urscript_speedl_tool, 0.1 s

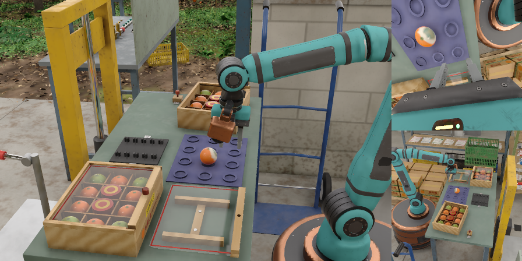R 94 642 1156, 0 100 1, 98 0 -20, 44. Base. Camera 1570, -1 46 89, 100 2 0

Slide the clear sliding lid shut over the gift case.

speedl(in_tool([-0.282, 0.062, 0.002, 0.06, 0.04, -0.09]), a=5)
rq_move(152)
set_base([0.000, 0.000, 0.00])
